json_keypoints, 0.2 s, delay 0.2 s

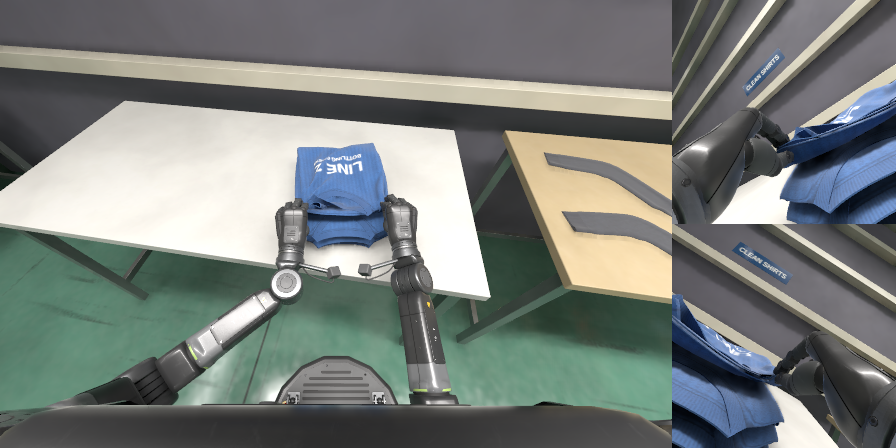R 521 -134 101, 88 8 -46, 46 2 89, 0, tips 15 41 125, 22 51 126, 9 54 127, -12 47 122, -27 49 109. L 509 88 100, 88 -2 -47, -47 -1 -88, 2, tips 15 -38 124, 21 -56 127, 6 -53 127, -13 -47 122, -27 -49 109. Base. Head 0 52. Camera 74 1 612, 60 0 -80, 0 -100 0
{"right": {"points": [415.2, -144.4, 156.6, 516.5, -134.5, 92.3, 525.7, -134.2, 110.0], "thumb": [14.7, 41.3, 124.9], "index": [22.2, 50.5, 125.8], "middle": [8.8, 54.4, 126.7], "ring": [-12.3, 46.7, 121.7], "little": [-27.5, 49.2, 109.5]}, "left": {"points": [403.4, 91.2, 156.3, 504.4, 88.3, 90.6, 514.5, 88.5, 109.8], "thumb": [15.1, -37.9, 124.1], "index": [21.1, -55.7, 126.9], "middle": [5.9, -53.5, 127.4], "ring": [-12.6, -47.2, 121.8], "little": [-27.2, -49.3, 109.2]}, "base": [0.0, 0.0, 0.000], "head": [0.002, 0.906]}

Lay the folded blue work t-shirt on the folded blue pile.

{"right": {"points": [402.9, -144.8, 151.0, 504.2, -134.9, 86.5, 513.4, -134.6, 104.2], "thumb": [20.9, 84.9, 98.8], "index": [18.3, 24.9, 112.9], "middle": [4.9, 38.7, 118.5], "ring": [-12.2, 47.3, 121.6], "little": [-27.4, 49.1, 109.5]}, "left": {"points": [391.1, 90.7, 151.4, 492.5, 87.9, 86.4, 501.8, 88.2, 104.1], "thumb": [20.8, -79.3, 99.9], "index": [18.5, -27.5, 112.6], "middle": [4.9, -36.8, 117.9], "ring": [-12.4, -46.5, 121.4], "little": [-27.0, -49.9, 109.1]}, "head": [0.002, 0.905]}
